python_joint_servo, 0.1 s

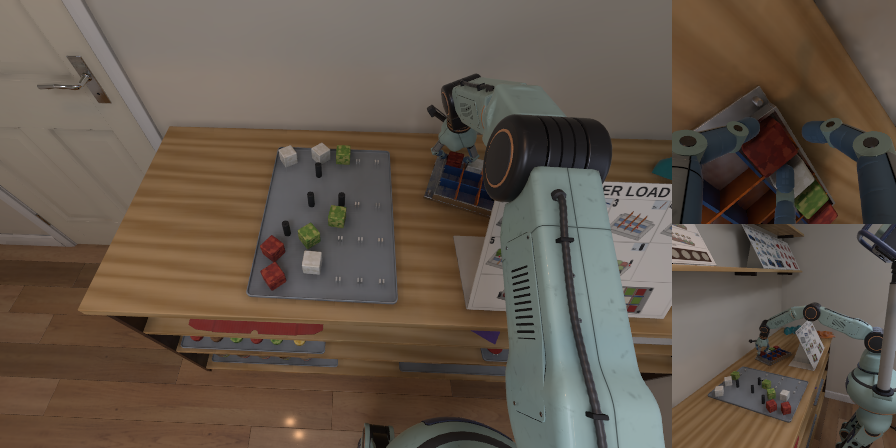R joints -5 62 53 -23 43 91, 759 -3 63, 36 -23 -90, 24 -91 33, 47, tips 0 -33 147, 23 13 145, -30 19 147. Torso joints 318. Base. Camera 39 221 698, 55 9 -83, 16 -99 0
arm.servo_j([-0.082, 1.075, 0.927, -0.402, 0.743, 1.593])
arm.gripper.move(0.047)
arm.move_thumb(0.000, -0.033, 0.147)
arm.move_index(0.023, 0.013, 0.145)
arm.move_middle(-0.030, 0.019, 0.147)
torso.move(0.318)
base.move(0.000, 0.000, 0.000)

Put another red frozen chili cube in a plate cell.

arm.gripper.move(0.054)
arm.move_thumb(0.000, -0.035, 0.147)
arm.move_index(0.029, 0.017, 0.146)
arm.move_middle(-0.032, 0.019, 0.146)
